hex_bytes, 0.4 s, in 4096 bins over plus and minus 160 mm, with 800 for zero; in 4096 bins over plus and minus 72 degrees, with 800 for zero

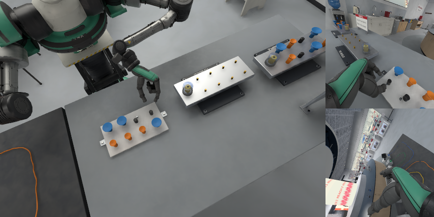R -655 172 94, 24 -10 -97, -91 32 -26, 96, tips 15 -12 123, 21 106 124, 4 106 125, -13 107 122, -28 104 102. L -96 605 340, -1 73 -68, -100 0 1, 16, tips 15 -25 124, 16 -68 125, 6 -44 74, -10 -40 66, -22 -39 60. Base. Camera 665, -7 90 44, 100 8 0

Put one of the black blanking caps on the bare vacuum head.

8008008008008008000008008008008008008008008008008008008008008008007E080284A7FA8017FBD6C800800800800800800800800800800800800800800800800800800
